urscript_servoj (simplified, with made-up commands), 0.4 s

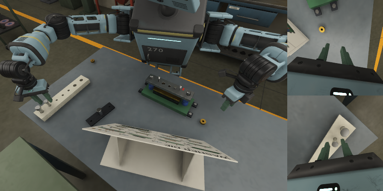R joints 138 61 -114 69 -79 86 -23, 555 -531 72, 0 0 -100, 47 -88 0, 36. L joints 136 64 -93 115 -79 97 -86, 446 319 131, 0 0 -100, -67 74 0, 37. Torso joints 376. Base. Camera 855 52 650, -59 -15 -79, -22 98 -2
right: servoj([2.4119, 1.0714, -1.9972, 1.2058, -1.3748, 1.5043, -0.3979])
right: rq_move(171)
left: servoj([2.3711, 1.1229, -1.6307, 2.0156, -1.3723, 1.6964, -1.5061])
left: rq_move(170)
set_torso([0.376])
set_base([0.000, 0.000, 0.0000])

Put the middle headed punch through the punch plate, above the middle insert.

right: servoj([2.4084, 1.0719, -1.9970, 1.2069, -1.3757, 1.5005, -0.3975])
right: rq_move(254)
set_base([0.000, 0.000, -0.0001])
